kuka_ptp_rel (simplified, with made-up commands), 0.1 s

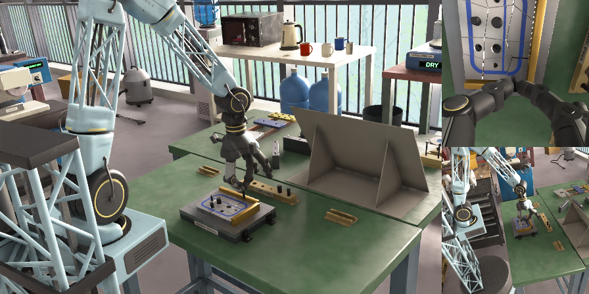R joints -1 14 -21 133 11 32 -20, 501 -136 125, 5 0 -100, 99 -14 5, 1, tips 0 -14 175, 30 100 175, 0 10 178, -30 95 176. Torso joints 492. Camera -524 -843 767, 74 56 -38, 57 -82 -9

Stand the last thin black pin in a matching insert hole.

PTP_REL {A1 0.08, A2 -0.49, A3 -0.10, A4 1.19, A5 -0.17, A6 -0.85, A7 -0.16}
GRIP(0.0)
SET_index({index_x 0.0, index_y -3.6, index_z 2.1})
